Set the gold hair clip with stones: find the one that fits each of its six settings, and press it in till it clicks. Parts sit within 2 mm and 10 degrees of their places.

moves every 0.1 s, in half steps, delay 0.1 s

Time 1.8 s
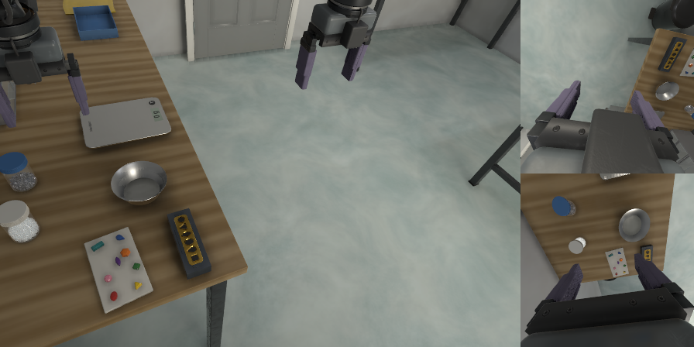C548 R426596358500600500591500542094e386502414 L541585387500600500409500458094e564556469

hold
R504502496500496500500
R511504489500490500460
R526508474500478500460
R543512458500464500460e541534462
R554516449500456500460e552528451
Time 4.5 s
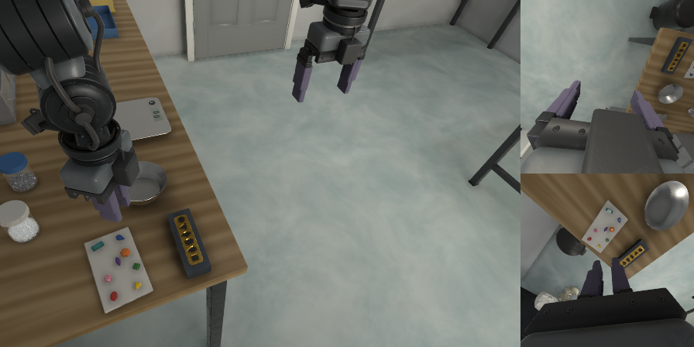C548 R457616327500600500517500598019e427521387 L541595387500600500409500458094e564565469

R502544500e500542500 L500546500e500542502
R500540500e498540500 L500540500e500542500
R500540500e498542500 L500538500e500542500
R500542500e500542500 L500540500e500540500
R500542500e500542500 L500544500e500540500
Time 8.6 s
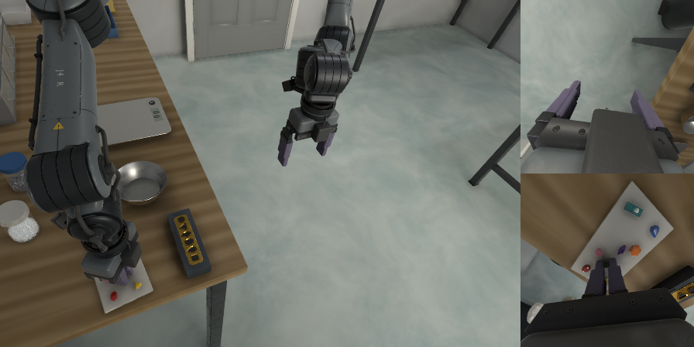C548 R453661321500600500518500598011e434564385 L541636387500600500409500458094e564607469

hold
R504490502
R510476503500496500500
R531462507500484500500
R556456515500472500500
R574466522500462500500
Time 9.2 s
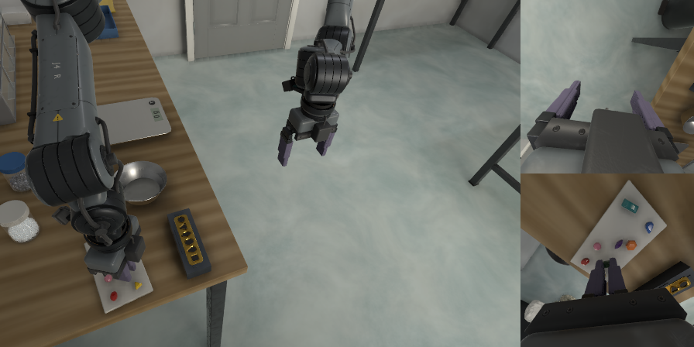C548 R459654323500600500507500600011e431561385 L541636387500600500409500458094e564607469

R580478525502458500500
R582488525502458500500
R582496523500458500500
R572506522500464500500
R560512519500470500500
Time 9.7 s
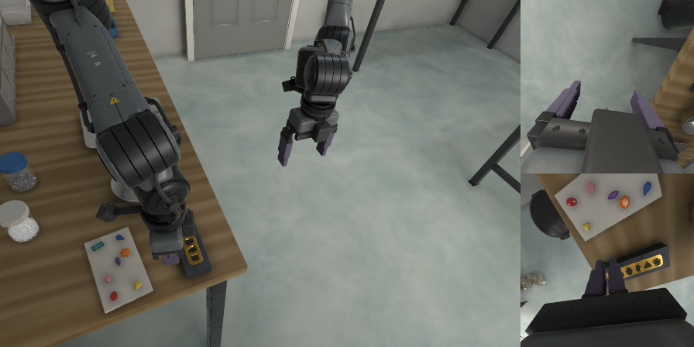C548 R479651329500600500471500596011e438561383 L541636387500600500409500458094e564607469

R537514511500480500500
R518514504500490500500
R506510501
hold
hold
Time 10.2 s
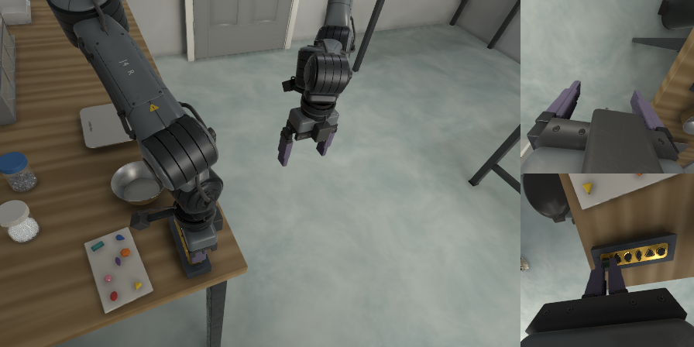C548 R487654331500600500459500591011e442562383 L541636387500600500409500458094e564607469

hold
R500504500500498500500
R500508500
R500510500500498500500
R500508500
R500506500
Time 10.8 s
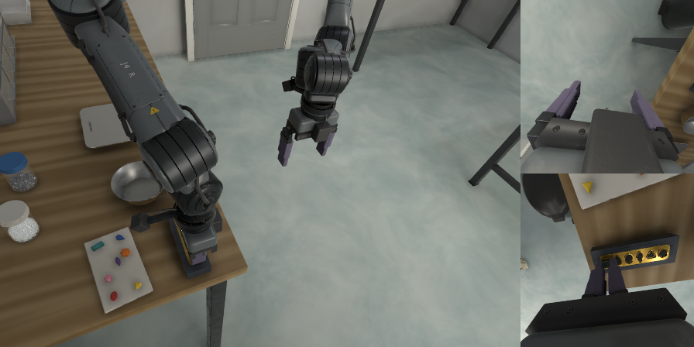C548 R486656331500600500458500591011e442563383 L541636387500600500409500458094e564607469

R500506500
R500508500
R500508500
R500508500
hold
R500506500
R500504500
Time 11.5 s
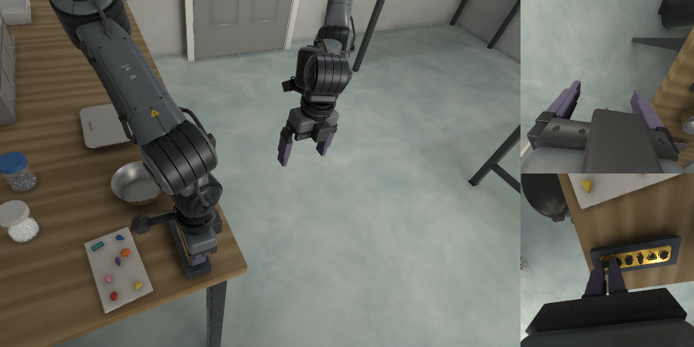C548 R486656331500600500458500591011e443563383 L541636387500600500409500458094e564607469

hold
R500502500
hold
hold
R500502500500500500514
R500502500500500500510
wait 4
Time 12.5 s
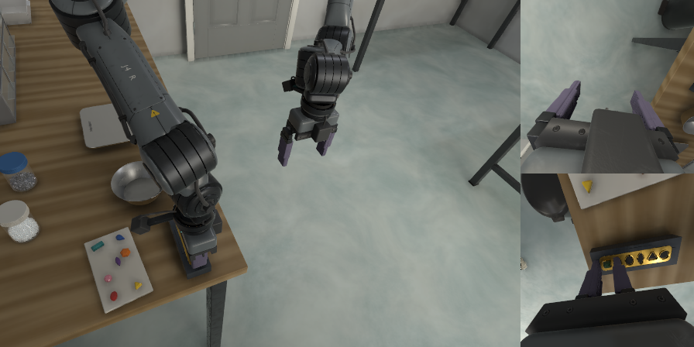C548 R486656331500600500458500591021e443563383 L541636387500600500409500458094e564607469

R498496500
R496486498500498500500
R483476489500490500500
R460472479500480500500
R441478471500474500500
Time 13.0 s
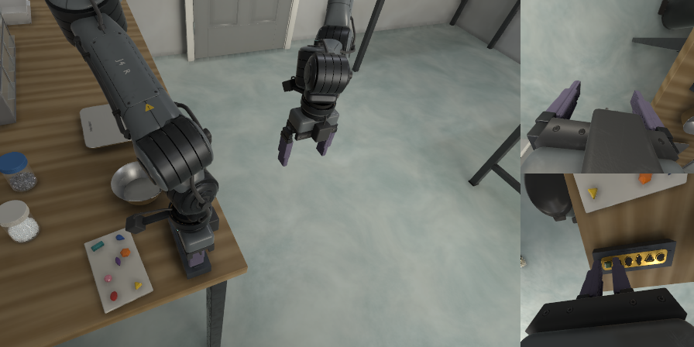C548 R482652329500600500451500587021e440561383 L541636387500600500409500458094e564607469

R433490468500468500500
R433502466500466500500
R433512466500468500500
R441522469500472500500
R452530476500476500500
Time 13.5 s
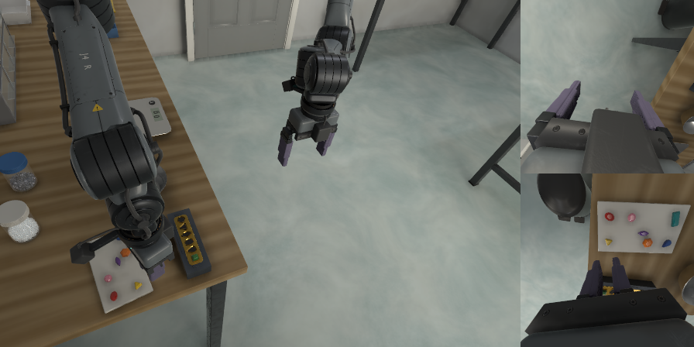C548 R463654319500600500426500567021e439558382 L541636387500600500409500458094e564607469

R471530484500484500500
R485524493498492500500
R496514496
hold
hold
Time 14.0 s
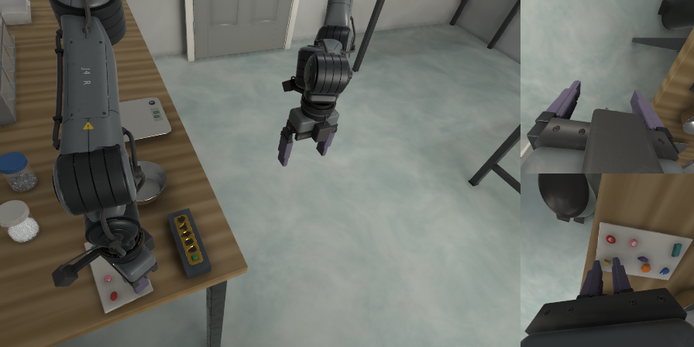C548 R460659317500600500422500563021e442561382 L541636387500600500409500458094e564607469

R500500500
hold
hold
R500510500
R500520500500500500486
R502516502
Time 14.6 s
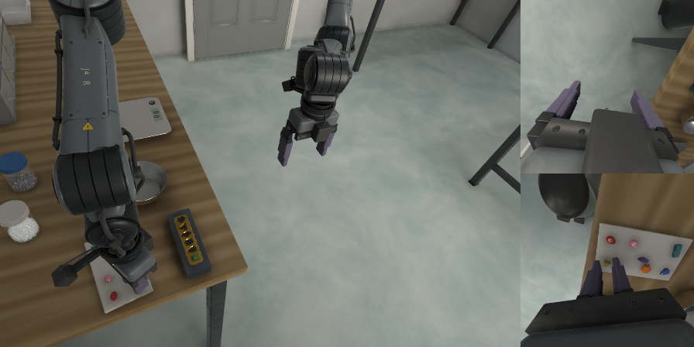C548 R460660317500600500423500563021e443562383 L541636387500600500409500458094e564607469

hold
hold
hold
hold
R500500500
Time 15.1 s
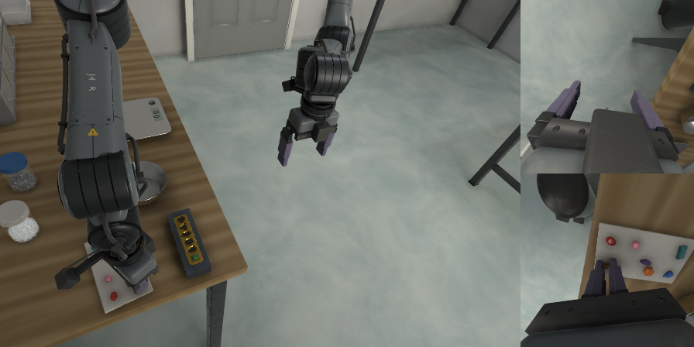C548 R460661317500600500423500563012e444562383 L541636387500600500409500458094e564607469

hold
hold
R500488502500496500500
R505476508500490500500
R514466525502474500500
R524460542502456500500
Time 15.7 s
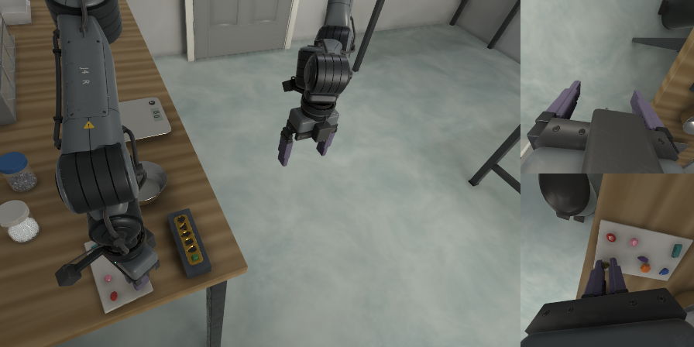C548 R461657320500600500417500555012e437559383 L541636387500600500409500458094e564607469

R529466554500446500500e436472508
R531478558500442500500
R533488559502438500500
R535492559502438500500
R533498559502440500500
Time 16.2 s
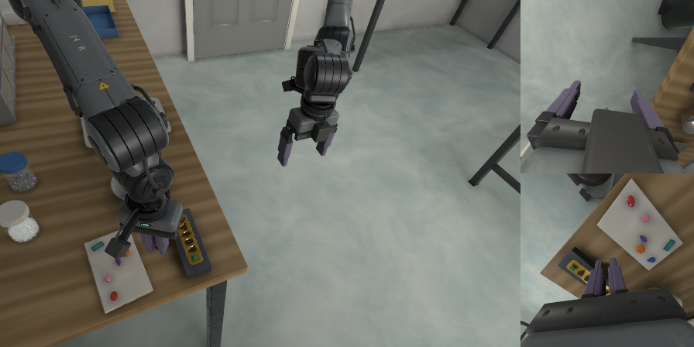C548 R470651335500600500400500502012e424554385 L541636387500600500409500458094e564608469

R533502557500440500500
R528508550500448500500
R524512540502458500500
R516514527502472498500
R509512515500484498500
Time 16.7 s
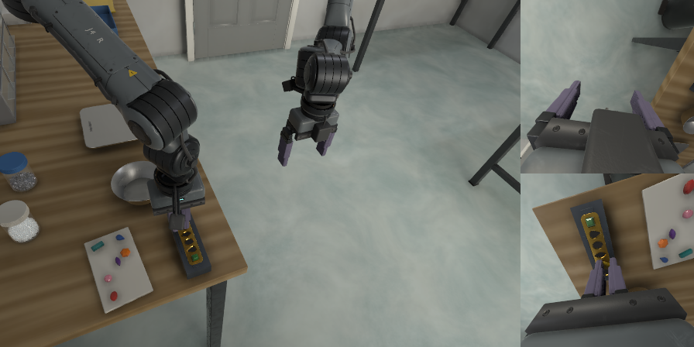C548 R477653348500600500409500459012e422555386 L541636387500600500409500458094e564608469

R503508506500494500500
hold
hold
R500500500
hold
R500504500
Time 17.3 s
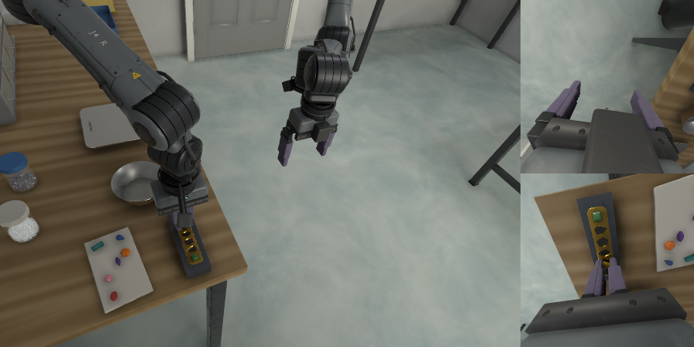C548 R477654348500600500410500457012e422555386 L541636387500600500409500458094e564608469

R502508500
R502508500
R500508500
R498508498
R500506500
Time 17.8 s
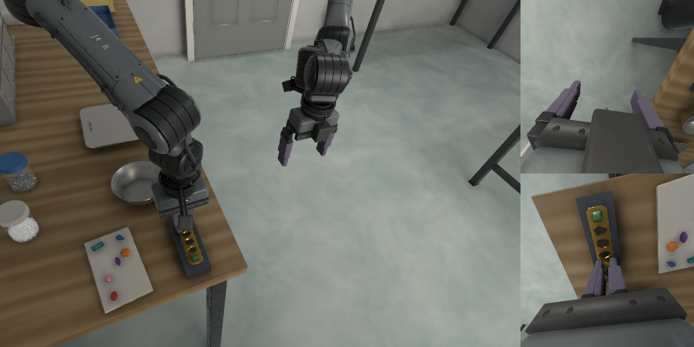C548 R477656348500600500410500457012e423556386 L541636387500600500409500458094e564608469

R500506500
R500508500
hold
hold
R502504500
R502502500
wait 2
R502502498500500500514
R502502498500500500510
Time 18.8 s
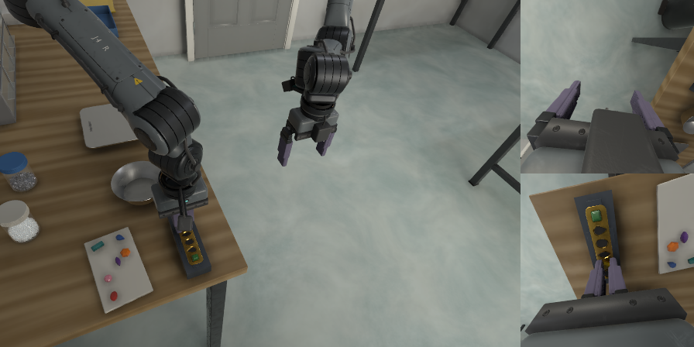C548 R477656348500600500410500457012e423556386 L541636387500600500409500458094e564608469

hold
hold
hold
R498500502
R496494498
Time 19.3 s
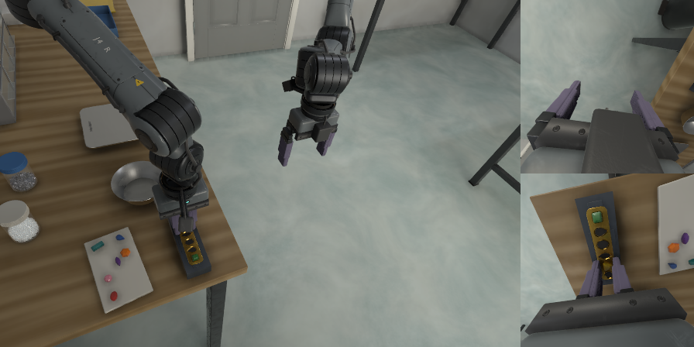C548 R478657348500600500410500457022e423556386 L541636387500600500409500458094e564608469

R492482495
R476474478500498500500
R452472456500496500500
R433478440500494500500
R422490434500494500500
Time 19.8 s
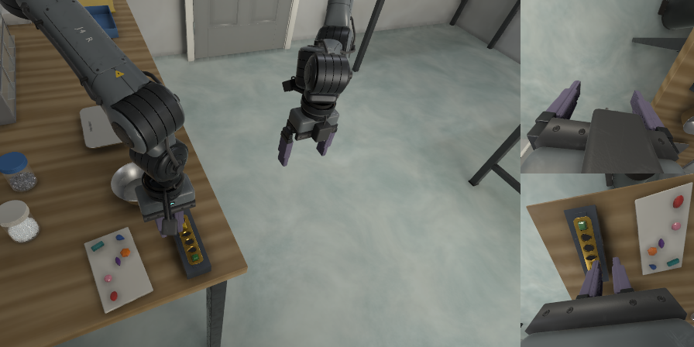C548 R466651338500600500411500454022e420553387 L541636387500600500409500458094e564608469

R422504434500494500500
R424514434500494500500
R433520440498494500500
R443526449498494500500
R459528465
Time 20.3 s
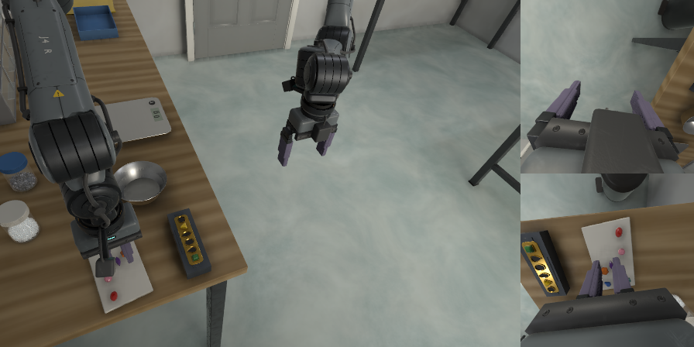C548 R447656322500600500414500449022e425554385 L541636387500600500409500458094e564608469

R478524482
R491518493
hold
R500502500500498500500
hold
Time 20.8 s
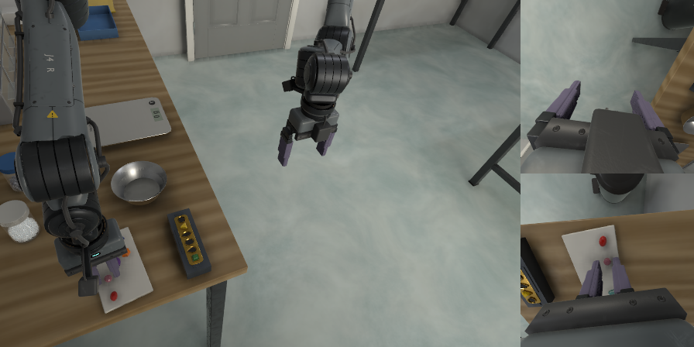C548 R445659320500600500414500448022e429556384 L541636387500600500409500458094e564608469

hold
R500510500
R500520500500498500486
hold
R502504500
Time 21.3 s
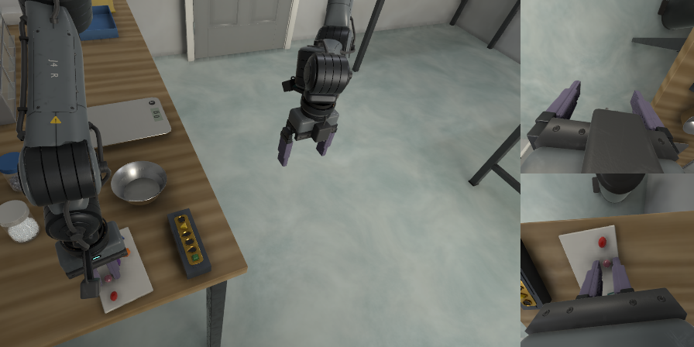C548 R445661321500600500415500447021e430558384 L541636387500600500409500458094e564608469

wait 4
R500500500500500500495
hold
hold
R502490502
R507476507
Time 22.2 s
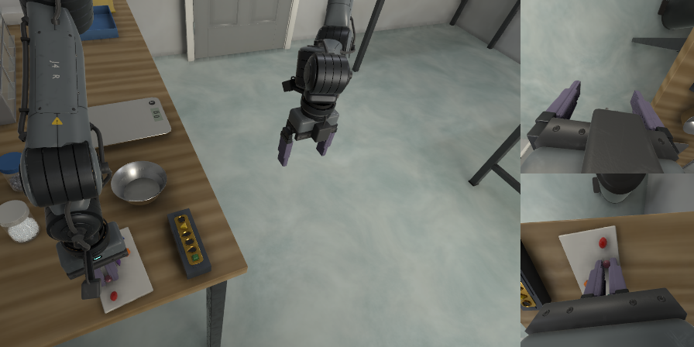C548 R446661321500600500415500447012e430557384 L541636387500600500409500458094e564608469

R522466524500502500500e462470503
R538462543500504500500e453470508
R549468556500506500500
R555476561500506500500
R560484563502506500500
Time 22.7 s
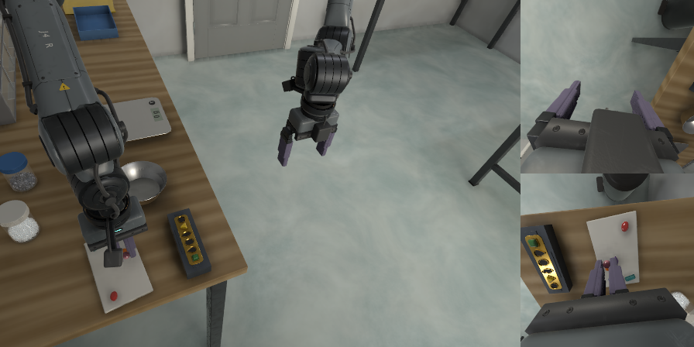C548 R458651334500600499413499451012e418551387 L541636387500600500409500458094e564608469

R560492563502506500500
R560498563502506500500
R558502563500506500500
R551506556500506500500
R540512545502506500500
